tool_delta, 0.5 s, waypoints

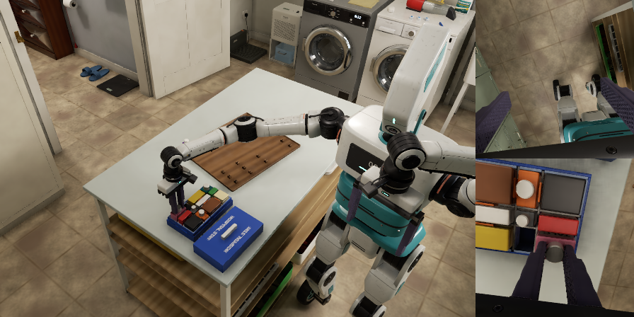R -215 1172 1040, 0 100 0, -60 0 -80, 25. L 344 776 615, 0 100 0, -67 0 74, 128. Base. Camera 1259, 1 66 75, 100 -1 0

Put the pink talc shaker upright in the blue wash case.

R500500513500500500476 L500500500
